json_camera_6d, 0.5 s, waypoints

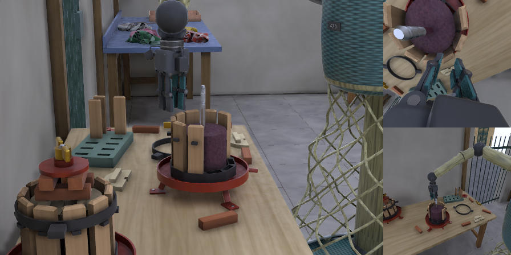R -53 -67 1537, -1 96 28, -73 19 -65, 29. Base. Camera 1363, 0 -96 -29
{"arm": {"position": [-0.053, -0.067, 1.537], "rotation": [0.680, 0.212, -0.702, -0.733, 0.187, -0.654], "gripper": 0.029}, "base": [0.000, 0.000, 0.000]}

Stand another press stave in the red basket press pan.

{"arm": {"position": [-0.114, -0.108, 1.666], "rotation": [0.812, 0.171, -0.558, -0.583, 0.235, -0.778], "gripper": 0.030}, "base": [0.000, 0.000, 0.000]}
